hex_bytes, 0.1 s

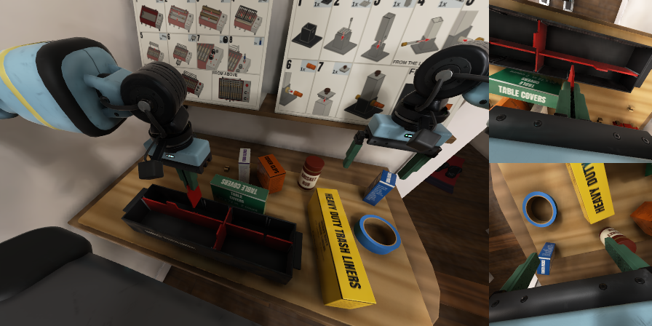R 310 278 271, 0 100 0, -95 0 30, 110. L -125 300 241, 1 100 -1, -95 1 30, 3. Base. Camera 477, 0 70 72, 100 0 0

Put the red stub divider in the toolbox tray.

8008008008008008000007FE80180D800800800FFF800800800
